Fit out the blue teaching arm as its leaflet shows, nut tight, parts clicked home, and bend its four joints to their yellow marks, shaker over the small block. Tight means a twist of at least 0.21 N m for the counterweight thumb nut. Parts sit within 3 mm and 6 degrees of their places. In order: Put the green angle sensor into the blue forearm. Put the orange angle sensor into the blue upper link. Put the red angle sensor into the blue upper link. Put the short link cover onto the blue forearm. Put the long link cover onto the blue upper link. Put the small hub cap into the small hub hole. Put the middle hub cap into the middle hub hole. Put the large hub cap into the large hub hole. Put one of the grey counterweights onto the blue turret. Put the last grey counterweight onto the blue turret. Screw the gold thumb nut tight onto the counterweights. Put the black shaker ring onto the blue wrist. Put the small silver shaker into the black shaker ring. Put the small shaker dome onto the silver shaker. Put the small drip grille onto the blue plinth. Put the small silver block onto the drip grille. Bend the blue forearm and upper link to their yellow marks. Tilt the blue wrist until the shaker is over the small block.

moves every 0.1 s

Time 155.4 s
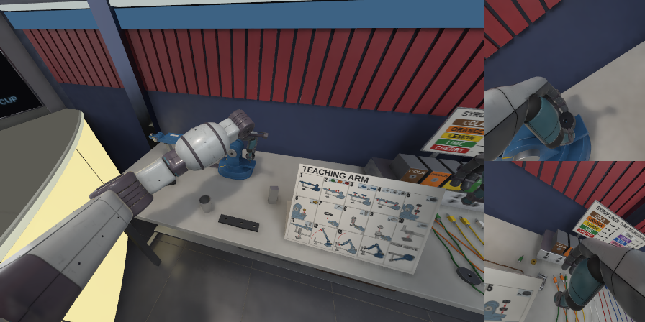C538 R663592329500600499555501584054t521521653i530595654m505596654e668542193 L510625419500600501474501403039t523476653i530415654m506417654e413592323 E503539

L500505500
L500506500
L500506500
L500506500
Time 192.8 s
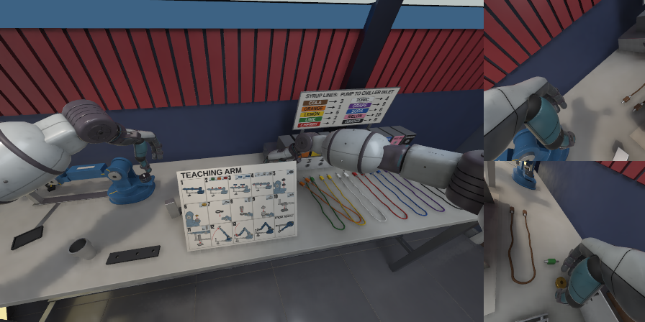C538 R540646406500600499419500559041t522527653i530589654m506589654e625558305 L411600372501600500494500400058t522482653i530403655m506403655e335567260 E503539

hold
R500508502
R500516504
R499519503
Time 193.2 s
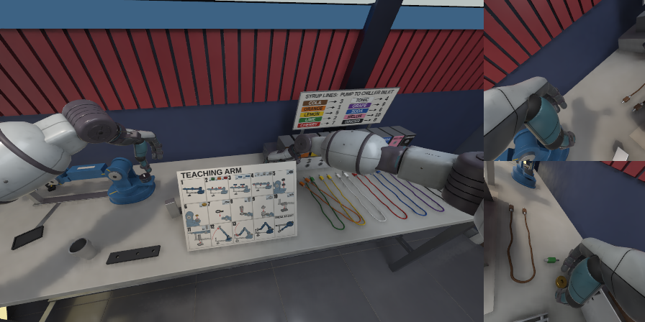C538 R540649406500600499419501559041t522527653i530589654m506589654e624560306 L411600372501600500494500400058t522482653i530403655m506403655e335567260 E503539

R499514502
R500507500
hold
hold
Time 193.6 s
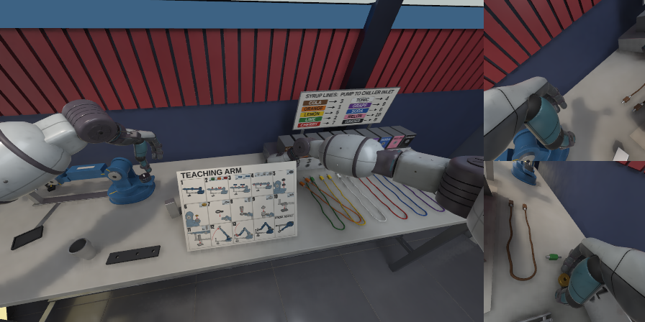C538 R540653407500600499419500559041t522527653i530589654m506589654e623562306 L411600372501600500494500400058t522482653i530403655m506403655e335567260 E503539

Rt500502500i500499500m500499500
Rt500505500i500496500m500495500
Ri500496500
Rt500504500i500496500m500495500
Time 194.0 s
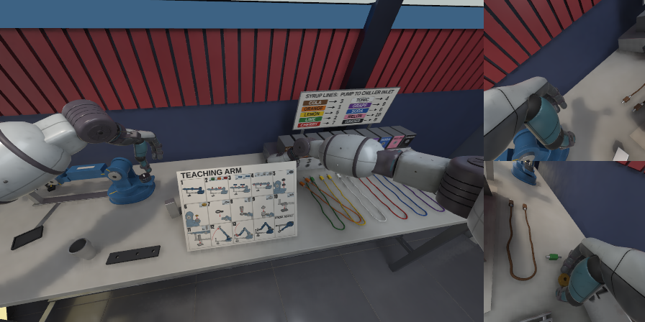C538 R540653407500600499419500559033t522532653i530586654m506584654e623562306 L411600372501600500494500400058t522482653i530403655m506403655e335567260 E503539

R500500500t500504500i500496500m500495500
Ri500496500m500495500
Rt500504500i500495500m500495500
Rt500504500i500495500m500495500
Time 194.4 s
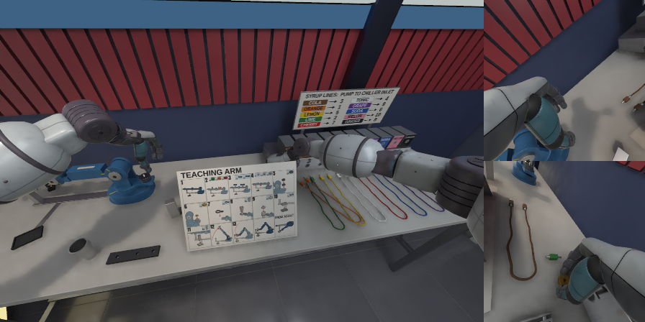C538 R540653407500600499419500559024t522535653i530581655m506579655e623562306 L411600372501600500494500400058t522482653i530403655m506403655e335567260 E503539

Rt500504500i500495500m500495500
Rt500503499i500499499m500500499
Rt500508497i500496498m500499498
Rt501514496i500493498m500497498
Ri500492498
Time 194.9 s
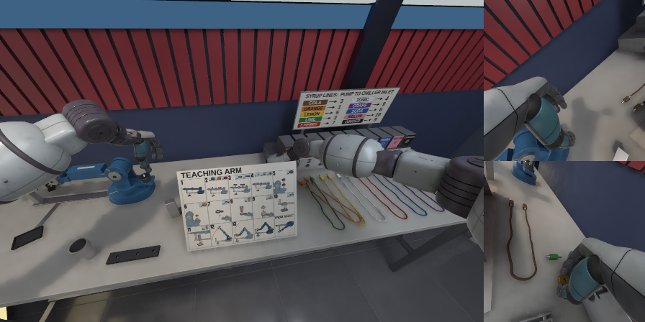C538 R540653407500600499419500559021t522537653i530580654m506578654e623562306 L411600372501600500494500400058t522482653i530403655m506403655e335567260 E503539

Rm500495499
hold
hold
R500485499i499491498 L500487500
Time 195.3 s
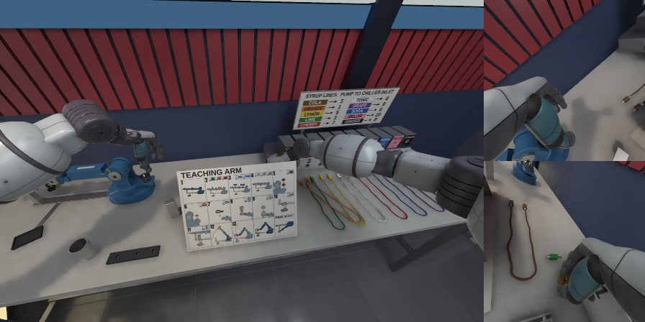C538 R540653407500600499419500559020t522538653i530579654m506578654e623562306 L411600372501600500494500400058t522482653i530403655m506403655e335567260 E503539

R501468496e509480497 L500473500
R502452491e515470493 L500459500
R502448484e517470489 L500456499
R503444483500500500500e518471487 L500459499
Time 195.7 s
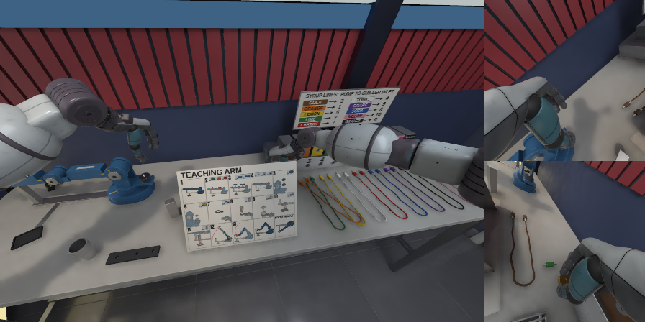C538 R541637403500600499419500559020t522537653i529579655m506577654e629553303 L411586372501600500494500400058t522482653i530403655m506403655e336564263 E503539

R503442484e517471487 L500468500
R503445483e516473487 L501484500
R502444483e514474487 L500494501
R501443487e510475489
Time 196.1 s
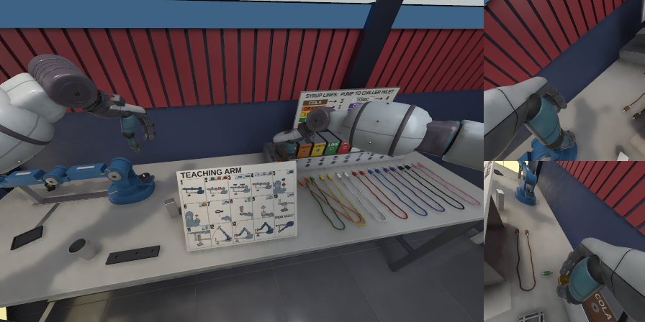C538 R542613396500600500419500559020t522537653i529579655m506577654e636541297 L411577372501600500494500400058t522482653i530403655m506403655e336563266 E503539

R501447492e506478492
R499455507e496482503
R496464522
R494478532
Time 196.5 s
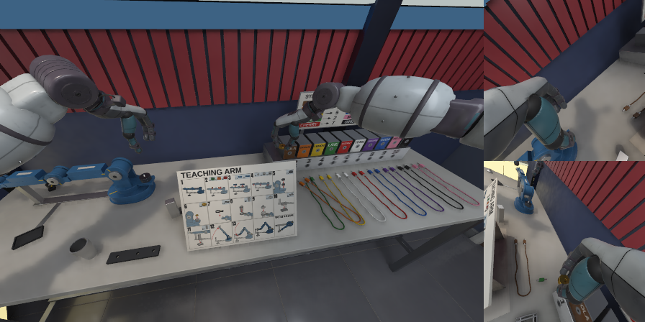C538 R542594399500600500419500559020t522537653i529579655m506577654e635534298 L411577372500600500494500400058t522482653i530403655m506403655e336563266 E503539

R494490533
R497498521
R499499507
hold
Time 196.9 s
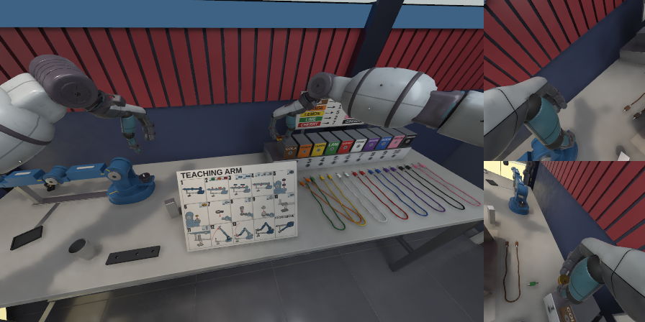C538 R540592407500600499419501559020t522537653i529579655m506577654e629534303 L411577372501600500494500400058t522482653i530403655m506403655e337563265 E503539

hold
hold
hold
R500502501
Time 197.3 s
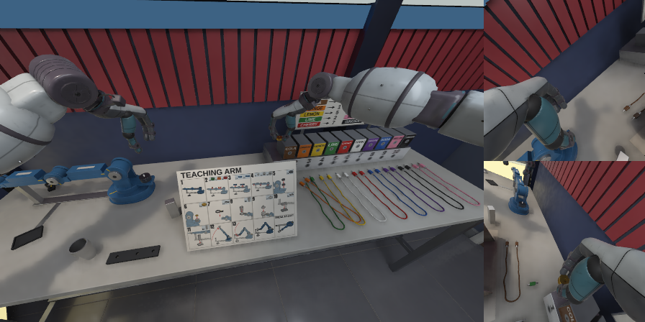C538 R540591407500600499419500559020t522537653i529579655m506577654e629534303 L411577372501600500494500400058t522482653i530403655m506403655e336563266 E503539

R500501501 L500501501
hold
L500500500
R500500500
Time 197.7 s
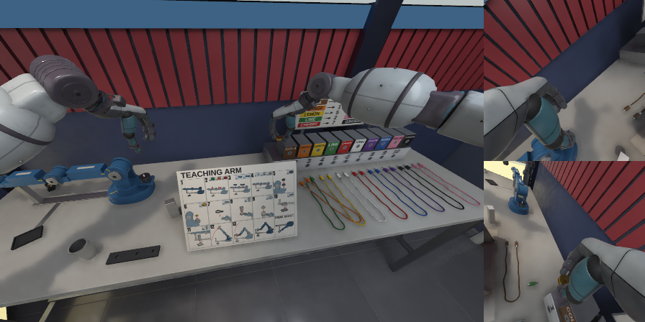C538 R540592407500600499419500559020t522537653i529579655m506577654e629534303 L411577372501600500494500400058t522482653i530403655m506403655e336563266 E503539

hold
hold
B500502500
L500500500 B499505501
B499508502
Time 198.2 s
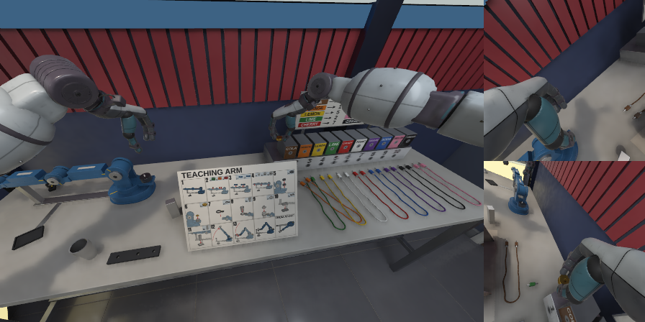C538 R540592407500600499419500559020t522537653i529579655m506577654e629534303 L411577372500600500494500400058t522482653i530403655m506403655e336563266 E503539

B499511503
B499513503
B498515503
B498518504
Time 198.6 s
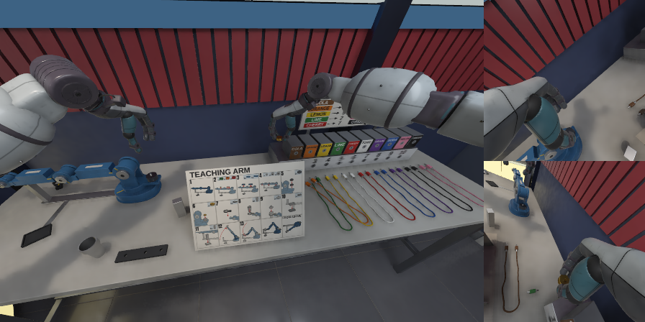C538 R540592407500600499419500559020t522537653i529579655m506577654e630534303 L411577372500600500494500400058t522482653i530403655m506403655e337563266 E503539

B498520505
B498523505
B497525506
B497527506
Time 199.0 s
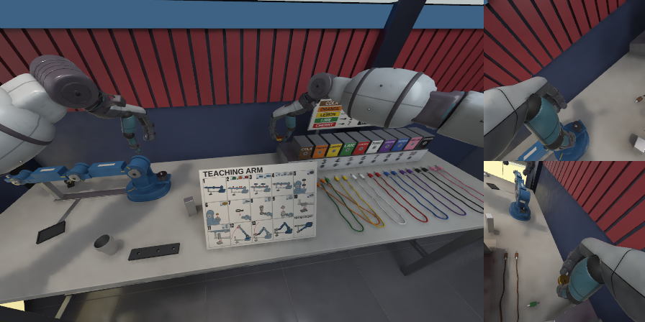C538 R540592407500600499419500559020t522537653i529579655m506577654e630534303 L411577372500600500494500400058t522482653i530403655m506403655e338563266 E503539

B497529507
B496531507
Rt500511497i500491497 B496533508
B496534508
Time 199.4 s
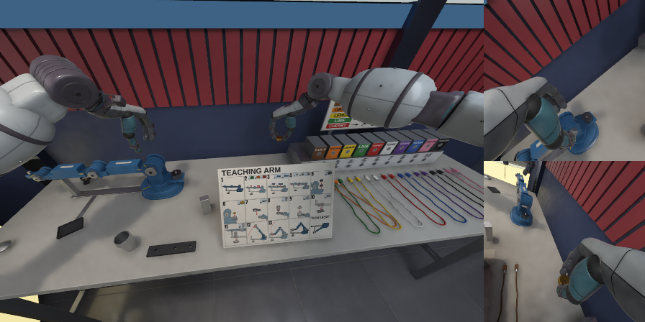C538 R540592407500600499419500559020t521537653i530579654m506577654e631534303 L411577372500600500494500400058t522482653i530403655m506403655e338563267 E503539

B496536508
B496537508
B496539509
B495540509
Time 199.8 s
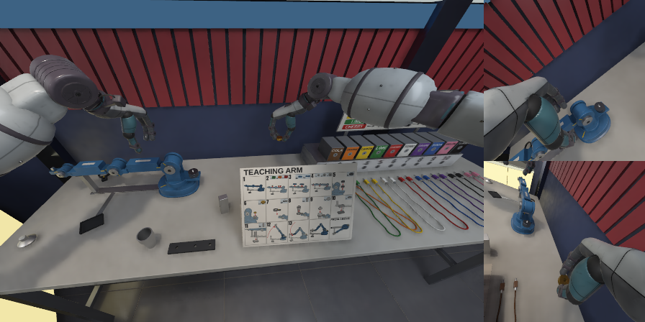C538 R540592407500600499419500559020t521537653i530578654m506577654e631534303 L411577372500600500494500400058t522482653i530403655m506403655e339563267 E503539

B495540509
B495541510
B495542510
B495542510
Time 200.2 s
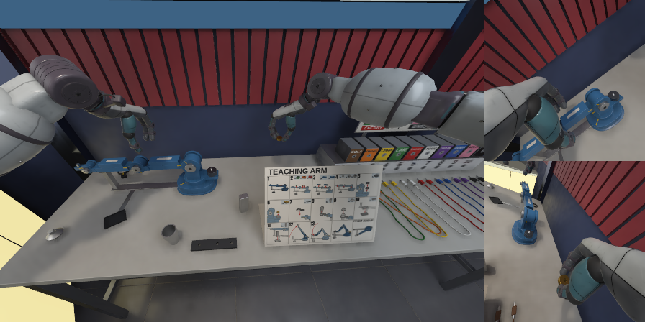C538 R540592407500600499419500559020t521537653i530578654m506577654e631534303 L411577372500600500494500400058t522482653i530403655m506403655e339563267 E503539

B496542509
B496542510
B495543510
B495542510
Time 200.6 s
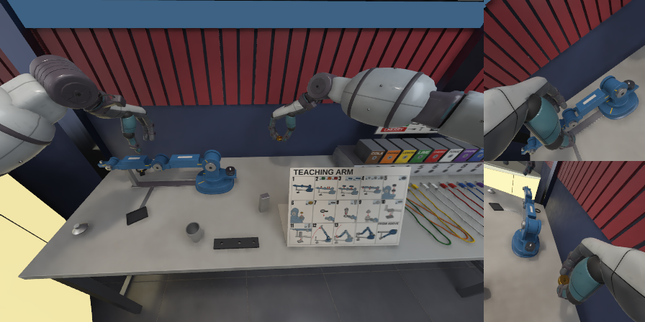C538 R540592407500600499419500559020t521537653i530578654m506577654e631534303 L411577372500600500494500400058t522482653i530403655m506403655e339563266 E503539

B495542510
B495541509
B495540509
B496539509
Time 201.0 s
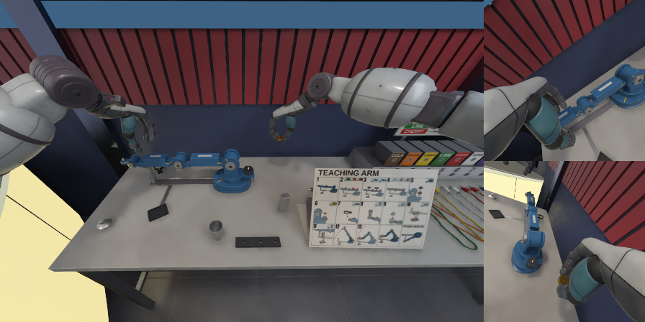C538 R540592407500600499419500559020t521537653i530578654m506577654e631534303 L411577372501600500494500400058t522482653i530403655m506403655e339563267 E503539

B496538509
B496537509
B496536508
Rt502512497i500492498m501495498 B496534508
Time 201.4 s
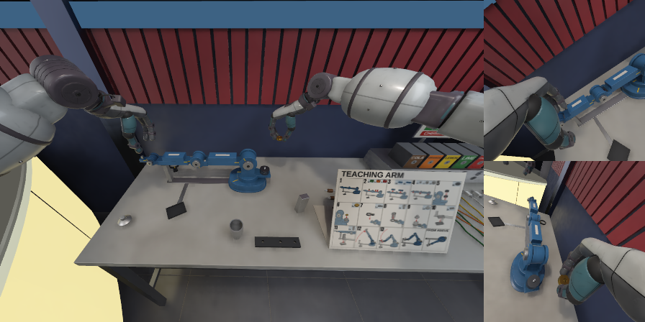C538 R540592407500600499419500559020t521537653i530578654m506577654e631534303 L411577372501600500494500400058t522482653i530403655m506403655e339563266 E503539

B496532507
B496530507
B497529507
B497527506
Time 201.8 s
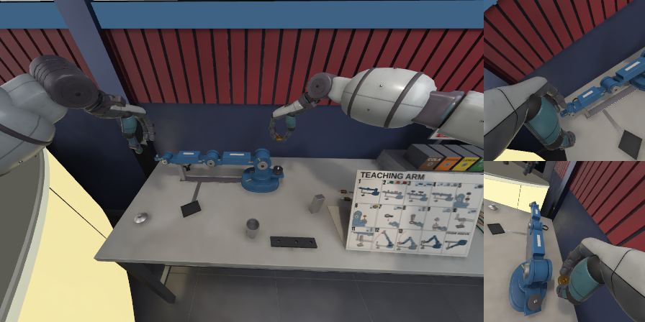C538 R540592407500600499419500559021t522537653i530579654m506577654e631534303 L411577372501600500494500400058t522482653i530403655m506403655e338563267 E503539

B497524506
B498522505
B498520505
R502500500 B498517504
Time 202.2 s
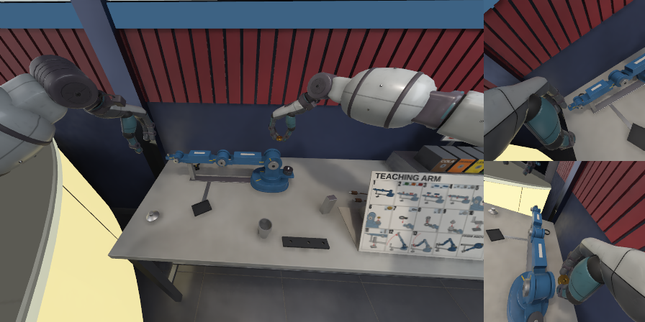C538 R540592407500600499419500559021t522537653i530579654m506577654e630534303 L411577372501600500494500400058t522482653i530403655m506403655e338563266 E503539

B498514503
B499512502
B499510502
B499507502
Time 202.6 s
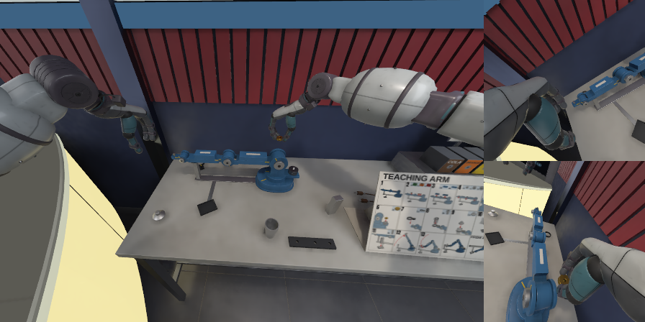C538 R540592407500600499419500559021t522537653i530579654m506577654e630534303 L411577372501600500494500400058t522482653i530403655m506403655e337563266 E503539

B500504501
hold
hold
hold
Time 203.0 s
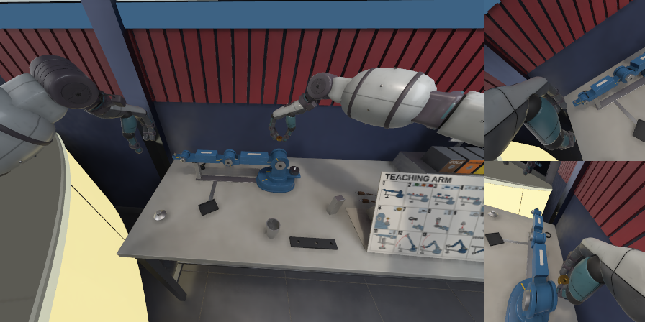C538 R540592407500600499419500559021t522537653i530579654m506577654e629534303 L411577372501600500494500400058t522482653i530403655m506403655e336563266 E503539

hold
hold
R501499499500501500500
R510500496500504500500
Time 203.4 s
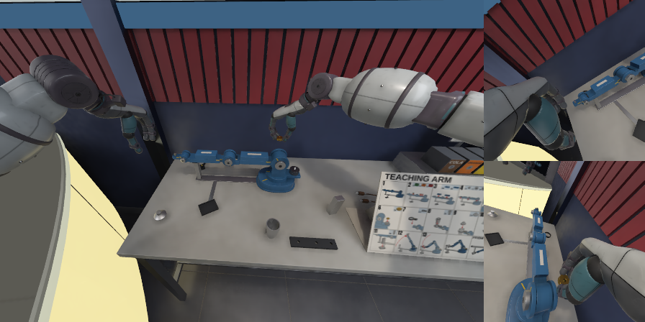C538 R541592407500600499420500560021t522537653i530579654m506577654e629534303 L411577372501600500494500400058t522482653i530403655m506403655e337563266 E503539

R522500492500509500500
R532501488500513500500
R536502487500516500500e526492472
R534507487500517500500
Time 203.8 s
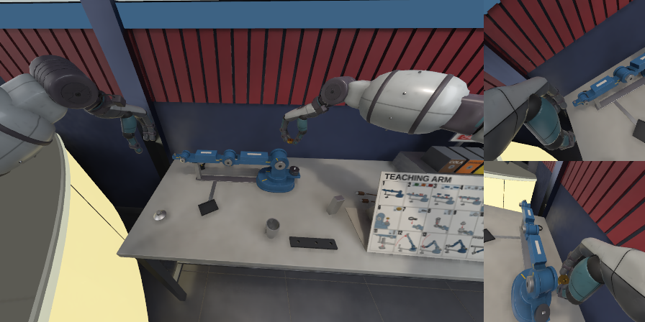C538 R553593402500600499433500574021t522537653i530579654m506577654e637532295 L411577372501600500494500400058t522482653i530403655m506403655e336563266 E503539

R528513489500518500500
R521523492500518500500
R515528495501518500500
R510535497500517500500e504506496
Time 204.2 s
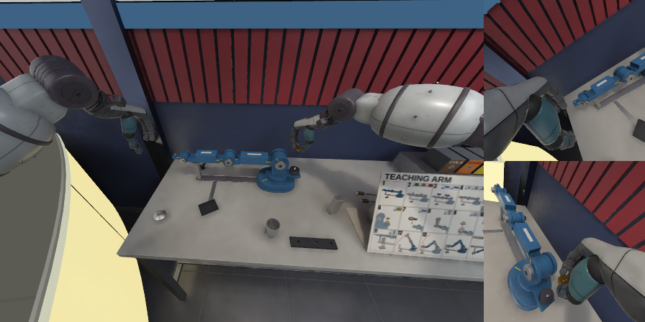C538 R562602399499600500454500589021t522537653i530578654m506577654e644533287 L411577372501600500494500400058t522482653i530403655m506403655e336563266 E503539

R504540498500517500500e500507501
R501542499500517499500t503512497m500495498
R500540500501515499500
R500534500501511499500
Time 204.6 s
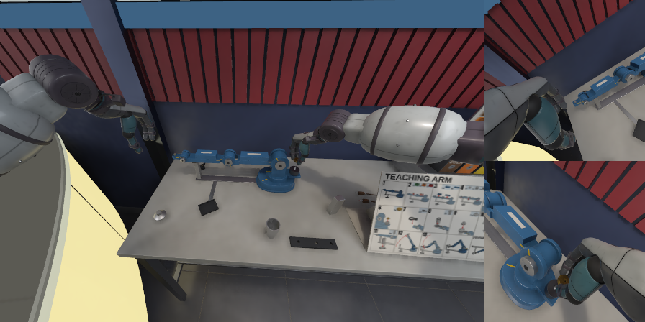C538 R563619399499600500475500597020t523537653i530579654m506577654e644537288 L411577372501600500494500400058t522482653i530403655m506403655e337563266 E503539

R499527500500506500500
R499514500
hold
R500500500t500512497m500496498
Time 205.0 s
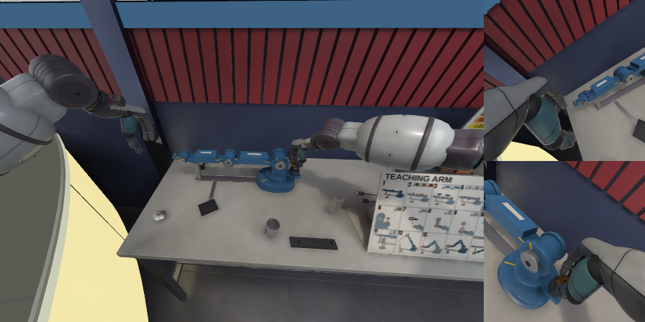C538 R562624399499600500478500598020t523537653i530579654m506576654e643541289 L411577372501600500494500400058t522482653i530403655m506403655e336563266 E503539

hold
hold
hold
R500499500
R501498499
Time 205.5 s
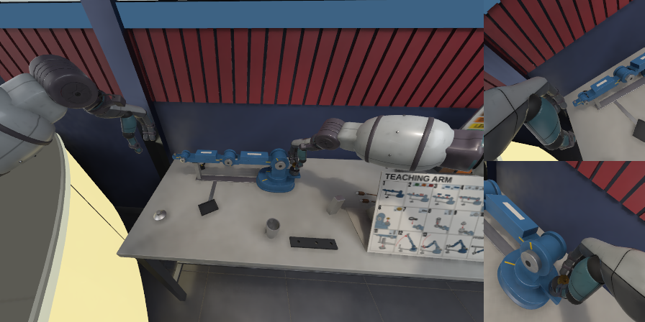C538 R563624399499600500478500598020t523537653i530579654m506576654e643541289 L411577372501600500494500400058t522482653i530403655m506403655e336563266 E503539

Re500496500
hold
hold
hold
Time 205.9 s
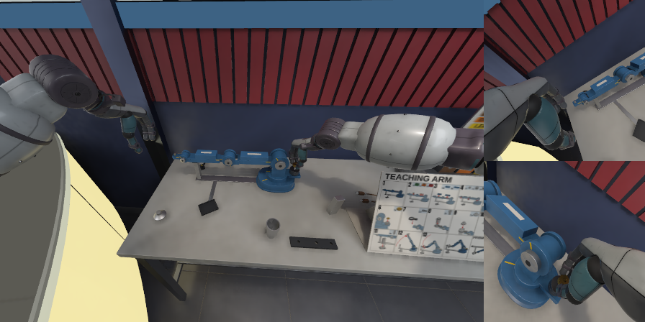C538 R563624398499600500478500598020t523537653i530579654m506576654e643540289 L411577372501600500494500400058t522482653i530403655m506403655e336563266 E503539

R500501501501500500500
R500503501502500500500
R500505500502500500500
R500506500
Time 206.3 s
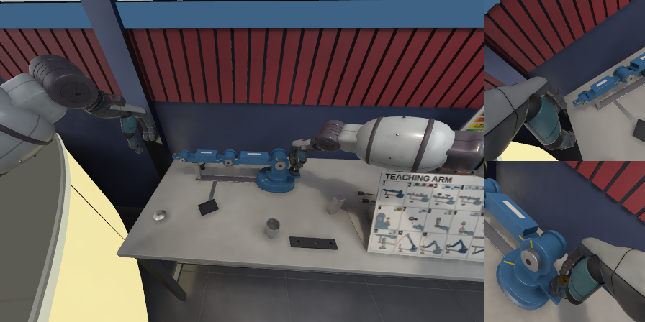C538 R563625399499600502478498598020t523537653i530579654m506576654e643541289 L411577372501600500494500400058t522482653i530403655m506403655e336563266 E503539

R500506500501500500500
R500506501
R500506500
R500506500
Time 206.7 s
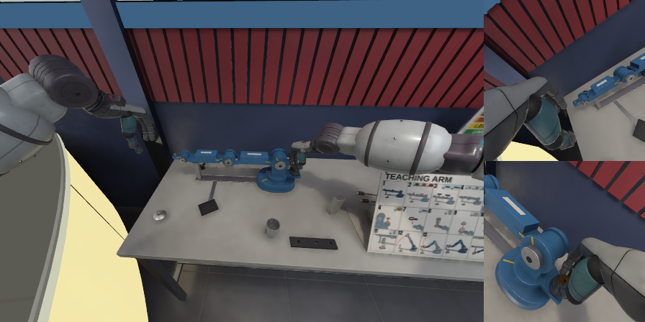C538 R563628399500600502478497598020t522537653i530578654m506577654e643542289 L411577372501600500494500400058t522482653i530403655m506403655e336563266 E503539

R500505500
R499504500
R500500500
hold
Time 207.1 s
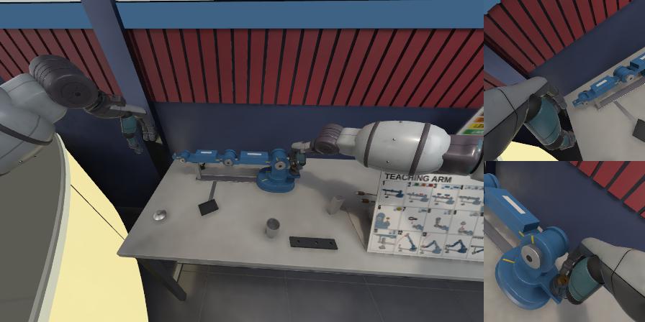C538 R563628399499600502478497598020t522537653i530578654m506577654e643543289 L411577372501600500494500400058t522482653i530403655m506403655e336563266 E503539

hold
hold
hold
hold
R499500500500510500500
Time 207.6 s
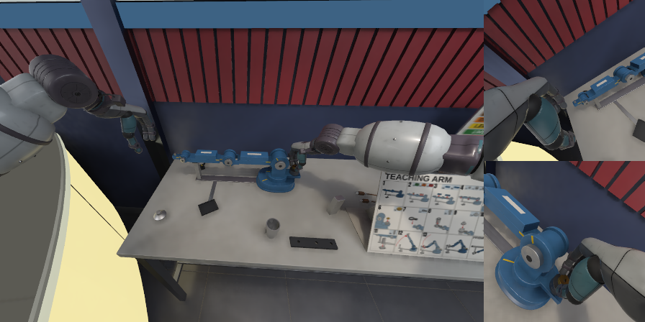C538 R563628399499600502479498598020t522537653i530578654m506577654e643543289 L411577372501600500494500400058t522482653i530403655m506403655e336563266 E503539

R499500500500519501500
R499500500500523501500
R499500500500524500500
R499500500500524500500e489501513
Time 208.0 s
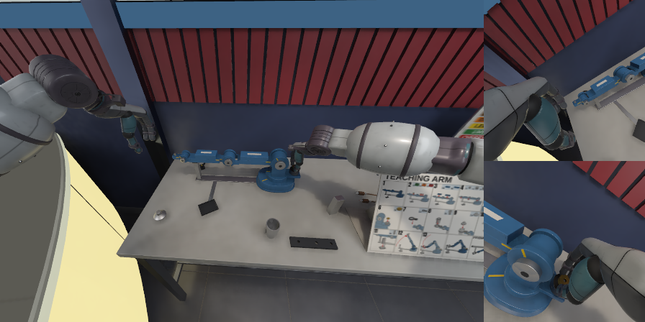C538 R563628399499600502512498599020t521537653i530578654m506577654e641545291 L411577372500600500494500400058t522482653i530403655m506403655e336563266 E503539

R499500500500524500500
R499500500500523500500
R499500500500522500500
R499500500500514499500
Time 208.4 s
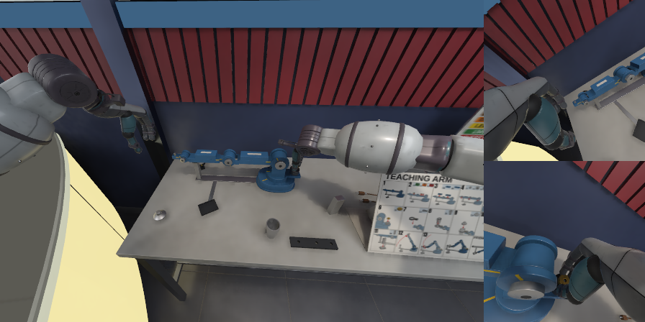C538 R563628399499600503542498591020t521537653i530578654m506577654e636546296 L411577372500600500495500400058t522482653i530403655m506403655e336563266 E503539

R499500500500506499500
hold
hold
R500501500500496500500t502509498i499493498m500496499
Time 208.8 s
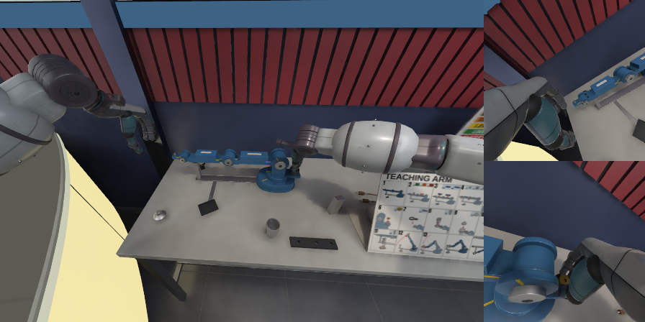C538 R563628399499600503543498590020t521537653i530578654m506577654e635546297 L411577372500600500494500400058t522482653i530403655m506403655e336563266 E503539

R500502500500491499500t501503499i500498499m500499499e505496495
R500502499500482499500t500499500i500501500m500501500
R500501499500474499500
R500501499500469500500m500501500e515496483
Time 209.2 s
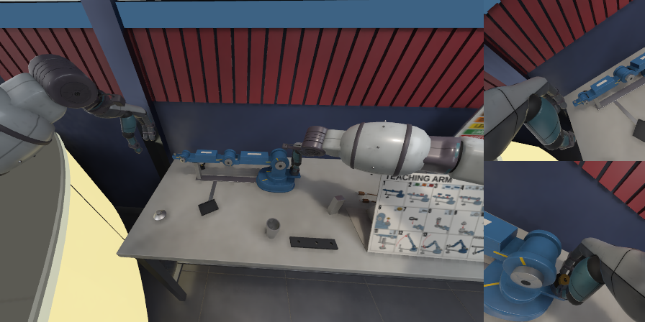C538 R563628399501600503516497599023t521536653i530580655m505579654e639545294 L411577372501600500494500400058t522482653i530403655m506403655e337563266 E503539

R501500500500469500500t500499500i500501500m500501500
R501500500500469500500t500498500m500501500
R501500499500471500500t500501500i500499500
R501499500501485501500t500507499i500495499m500498500e505495494
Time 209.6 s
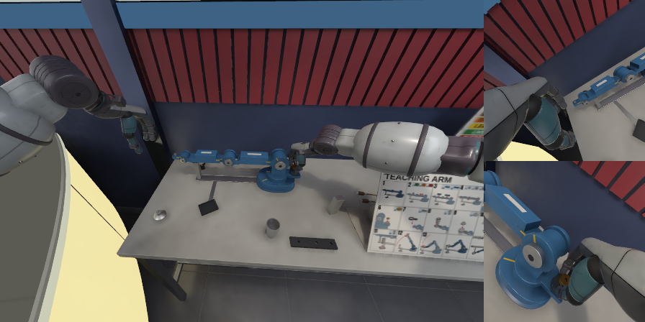C538 R563629399501600503475498597025t522535653i530581655m505580654e643544289 L411577372501600500494500400058t522482653i530403655m506403655e336563266 E503539

R501499501500501501500t501513498i500491498m501496499
R500500501500516501500t501513497i499491498m501496499
R499500501500526501500t501508498i499494498m500497499
R499500501500531501500t501509498e491505511
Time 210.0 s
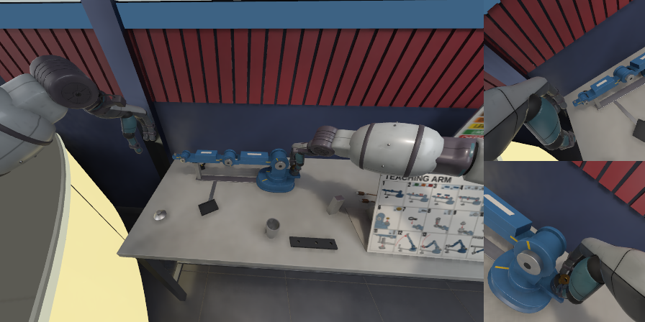C538 R563629399499600503500497600021t521537653i530579654m506579654e642544290 L411577372501600500494500400058t522482653i530403655m506403655e336563266 E503539

R500500501500531501500t501510498i500493498
R499500501500531500500t502511497i500492498m500496499
R500500501500529500500t501509497i500494498m500497499e483503518
R500499501500515499500t500503499i500498499m500499499
